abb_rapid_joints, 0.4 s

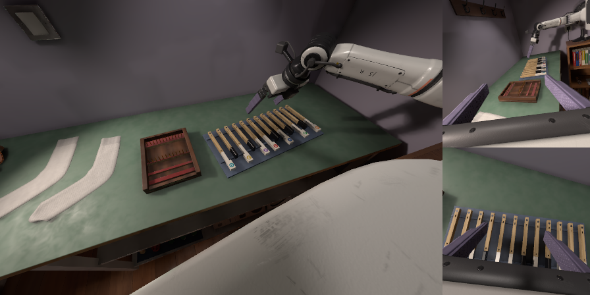R joints 88 81 -84 110 -105 67 32, 518 -419 153, 50 -1 -87, -1 -100 0, 128. L joints 5 51 26 92 -49 92 -72, 420 336 261, 30 -95 -12, -95 -28 -13, 128. Torso joints 335. Base. Head -27 50. Camera 139 -35 500, 57 -29 -77, -45 -89 0
T_ROB_R: MoveAbsJ [88.0,81.3,-84.5,110.2,-104.5,67.5,32.4], vmax, fine, tool0;
T_ROB_R: g_MoveTo 128.0;
T_ROB_L: MoveAbsJ [4.5,51.3,26.4,91.8,-49.5,92.1,-71.9], vmax, fine, tool0;
T_ROB_L: g_MoveTo 128.0;
Set_torso [335.2];
Set_base [0.0,0.0,0.0];
Set_head [-27.0,50.0];

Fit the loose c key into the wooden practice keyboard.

T_ROB_R: MoveAbsJ [85.0,81.4,-85.8,110.1,-106.6,63.5,32.9], vmax, fine, tool0;
T_ROB_R: g_MoveTo 88.0;
Set_head [-26.9,50.0];
